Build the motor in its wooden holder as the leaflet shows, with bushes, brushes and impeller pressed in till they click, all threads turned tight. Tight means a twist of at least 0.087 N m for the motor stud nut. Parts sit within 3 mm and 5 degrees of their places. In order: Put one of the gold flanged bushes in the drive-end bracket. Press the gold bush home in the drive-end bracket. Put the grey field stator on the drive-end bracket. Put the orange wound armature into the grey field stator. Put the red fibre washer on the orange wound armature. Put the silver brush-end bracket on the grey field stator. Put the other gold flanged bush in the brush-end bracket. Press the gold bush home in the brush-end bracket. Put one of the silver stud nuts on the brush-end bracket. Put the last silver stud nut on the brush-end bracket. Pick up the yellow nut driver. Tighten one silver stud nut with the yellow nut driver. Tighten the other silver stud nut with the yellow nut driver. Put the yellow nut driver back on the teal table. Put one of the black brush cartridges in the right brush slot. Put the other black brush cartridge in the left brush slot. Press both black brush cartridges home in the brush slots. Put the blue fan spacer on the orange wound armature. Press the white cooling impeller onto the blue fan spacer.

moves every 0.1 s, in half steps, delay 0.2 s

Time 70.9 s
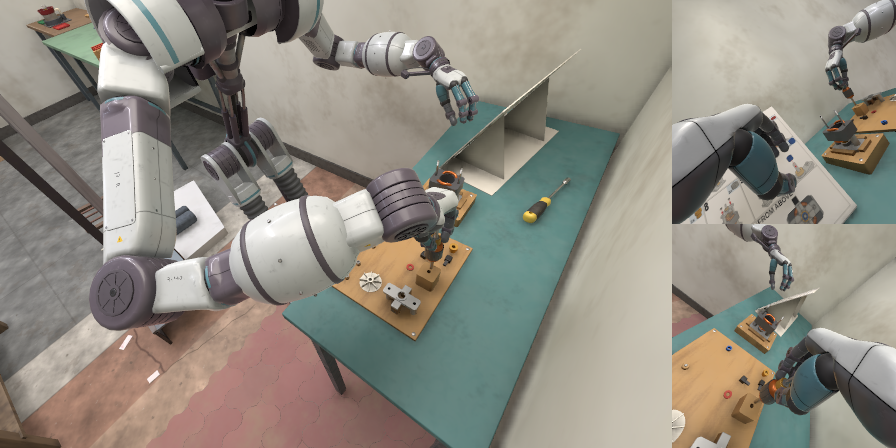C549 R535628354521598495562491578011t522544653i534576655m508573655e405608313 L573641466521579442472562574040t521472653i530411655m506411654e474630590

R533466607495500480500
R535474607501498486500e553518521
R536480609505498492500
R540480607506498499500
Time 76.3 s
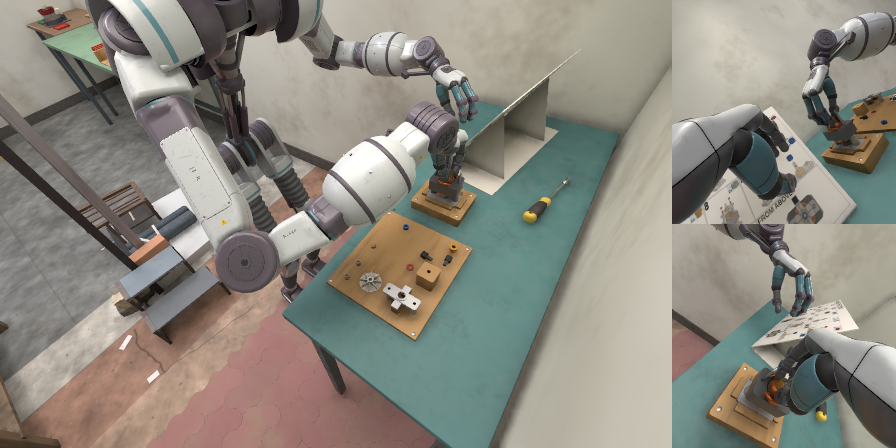C549 R556646414515599499562492578012t521543653i534576654m508574655e441624336 L573642466521579442472562574040t521472653i530411655m506411654e474630590

Rt500499500i500500499m500500499
Rt500498500i500500499m500501499
Rt500494500i500504500m500505499
Rt500488500i499509500m500510499
Rt501485501i499511501m501511500
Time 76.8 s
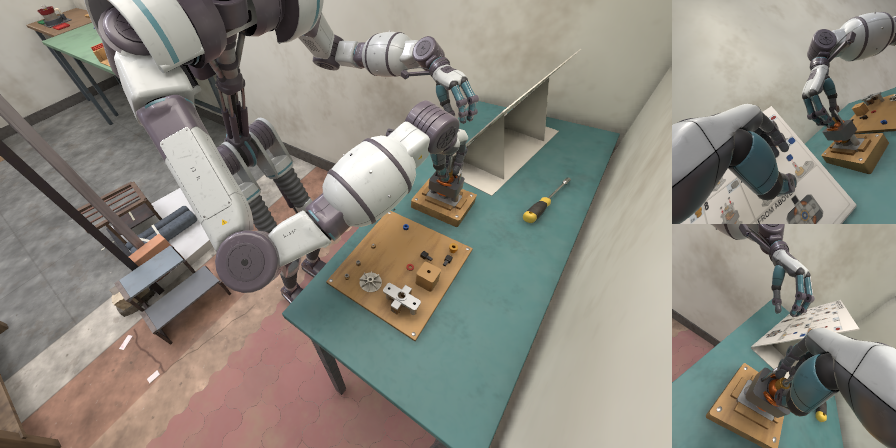C549 R556646414515599499562492578016t521541652i535579654m508577654e441624336 L573642466521579442472561574040t521472653i530411655m506411654e474630590

Rt501486500i499505500m501506500
R500500500t500495500
Rt500501500i500497500m500499500
R500492500t500504500
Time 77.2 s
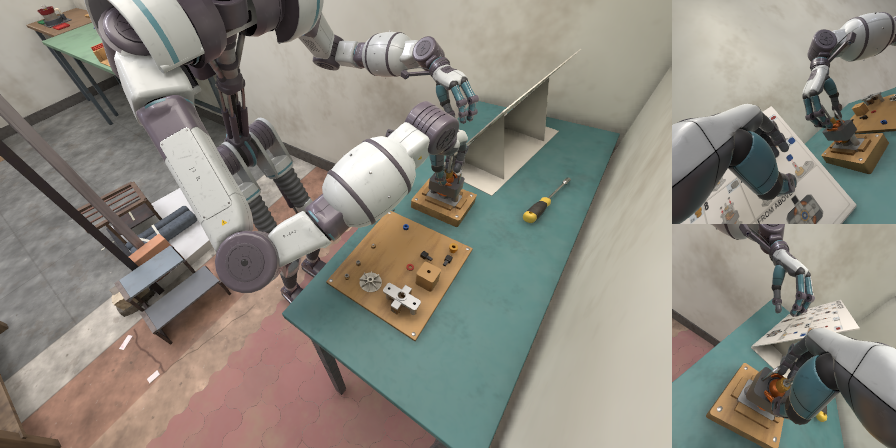C549 R556647414515599499562491578040t522527653i534588654m509586654e440625336 L573642466521579442472561574040t521472653i530411655m506411654e474630590

R500482500
R500464500t500502500
R500446500
R502432499
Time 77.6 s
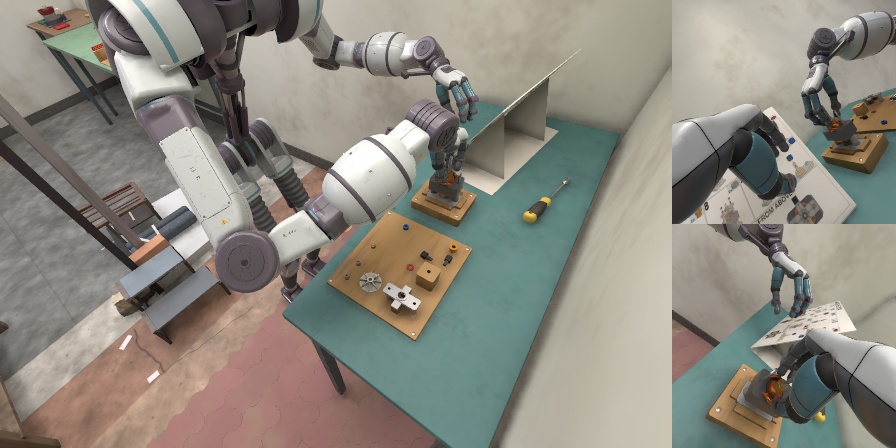C549 R556643414515599499562491578035t522530653i534585655m509585654e441623336 L573642466521579442472562574040t521472653i530411655m506411654e474630590

R503426501
R500436500
R500454500
R500474500
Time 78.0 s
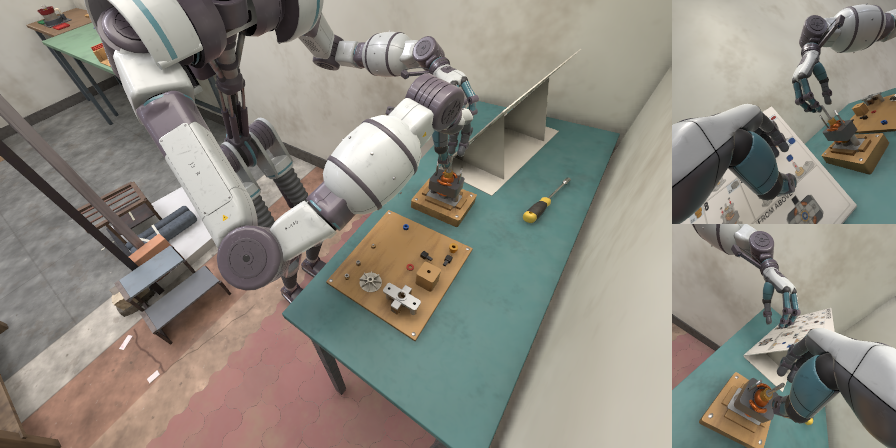C549 R556629414515599499562491578034t522531653i534585655m509585654e446617334 L573642466521579442472562574040t521472653i530411655m506411654e474630590

R500488500
hold
hold
hold
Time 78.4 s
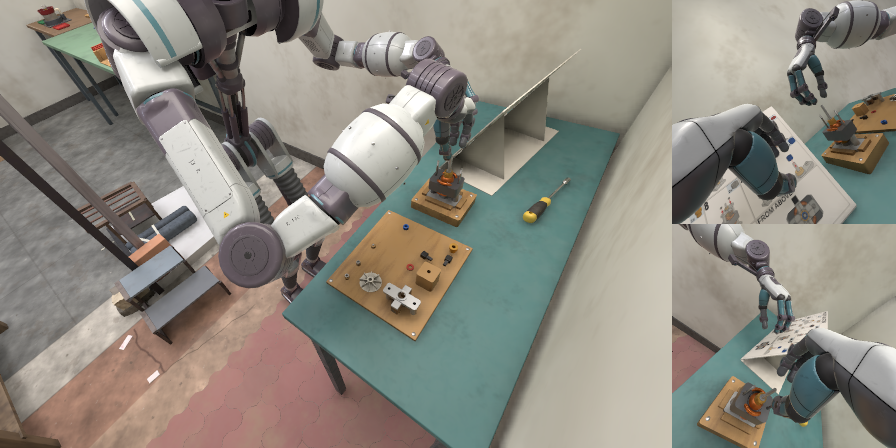C549 R556626414515599499562491578034t522531653i534585655m509585654e447616333 L573642466521579442472562574040t521472653i530411655m506411654e474630590

Rt500499501i500502501m500499500
Rt499490503i498513503m499490495
Rt499474502i494526502m498474473
Rt500463499i491532499m499473455
Rt501467497i492529496m502484452
Rt500479497i493519496m503494467
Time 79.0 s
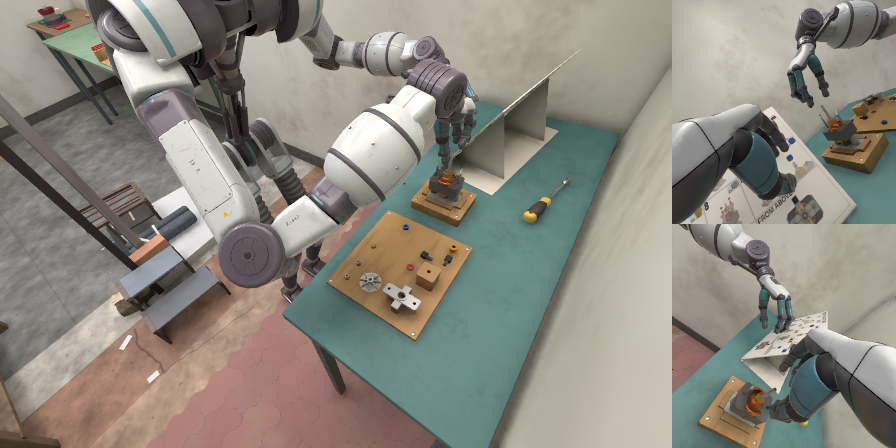C549 R556626414515599499562491578058t521507655i528611657m507560627e447616333 L573642466521579442472562574040t521472653i530411655m506411654e474630590

Rt500491498m500499486
Rm500498494
hold
R499500498t500506501i500497501
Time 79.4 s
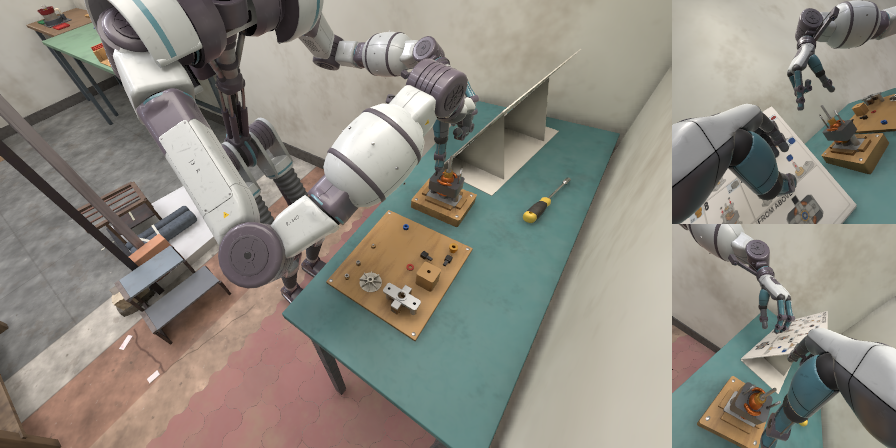C549 R556626414515599499562491578084t521487652i522628653m508555595e447616333 L573642466521579442472562574040t521472653i530411655m506411654e474630590

R498498497t500510501i500494501m500500499
R494496490t500512501i500491501
R490496480501498497500t500511500i500490500
R483500468t500510500i500490500
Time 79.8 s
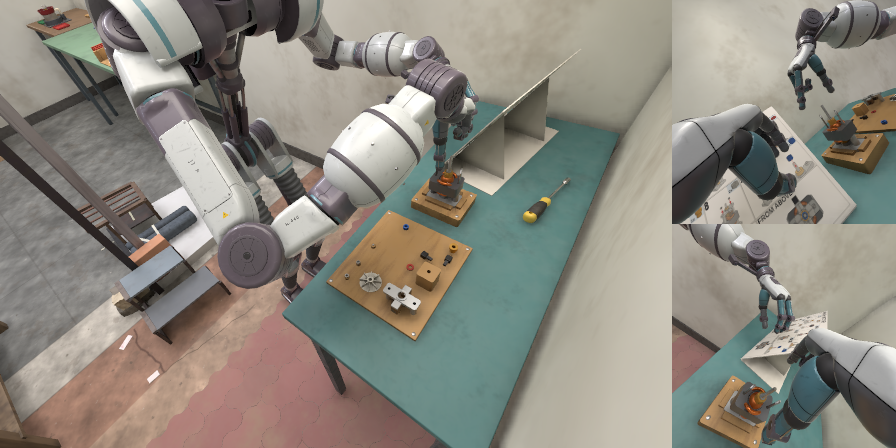C549 R556625413515599499562491578071t522496653i522621655m508554593e446616333 L573642466521579442472562574040t521472653i530411655m506411654e474630590

R476506461500498493500t500511500i500490500e455500473
R472510454498496489500t500510499i500490499
R470514451497496488500t500510493i500489493
R468518447496496486500t502511486i501489488
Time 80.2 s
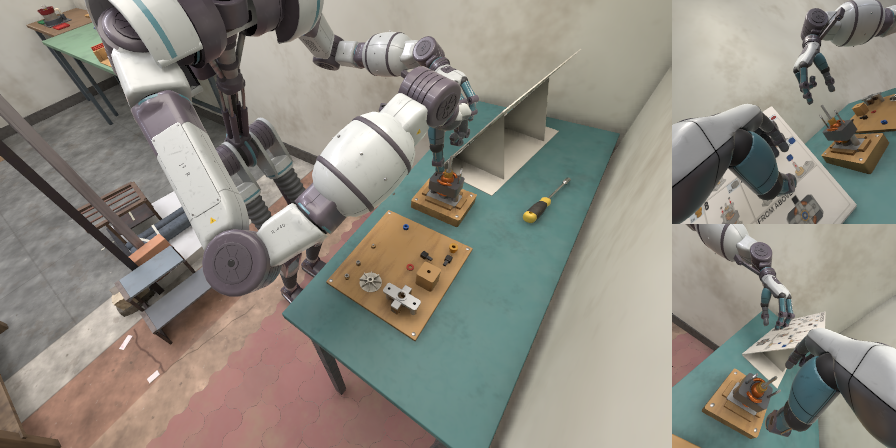C549 R552626406520598499560489579051t522509653i522608655m508554593e438616328 L573642466521579442472562574040t521472653i530411655m506411654e474630590

R466522448493494485500t502510483i502490484
R466524448493494485500i503491487
R468524447492494486500t501506493i502491493
R469526446492496491500t500508497i501491498
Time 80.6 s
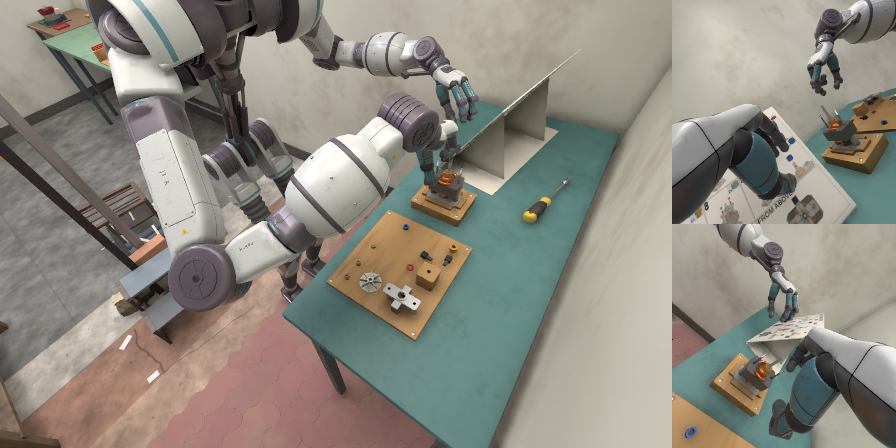C549 R545631393531595496555485582029t524523636i525591636m508554593e423618323 L573641466521579442472562574040t521472653i530411655m506411654e474630590

R470528448492494495500t500509498i501494499
R471530450493494500500t500508499i501495499
R472532451494494501500i500497500
R473532453494494501500t501501499i501495499m500500499
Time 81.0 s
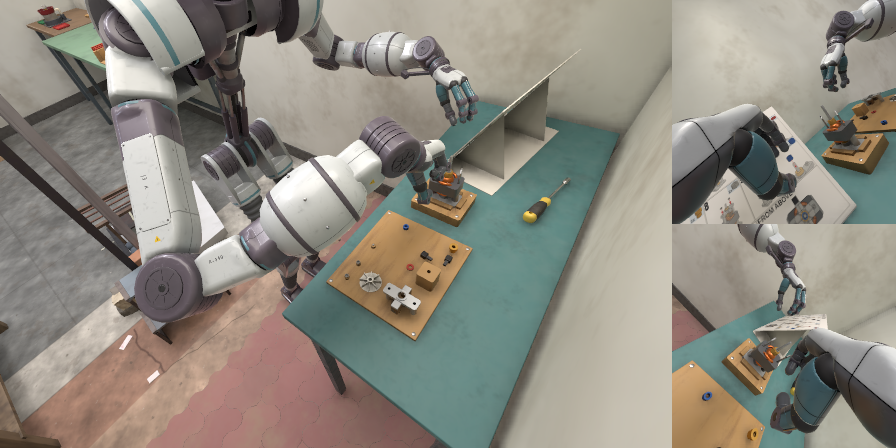C549 R539636384535593492552488585017t524532633i526584635m508554593e411617319 L573642466521579442472562574040t521472653i530411655m506411654e474630590

R473536453495494503500t500496500i500499500m501500500
R473538453496494505500t500499500m501500500
R476540454498494508500t500501500i500499500m500501500
R477540455501494513500t500509498i501492497m500500497
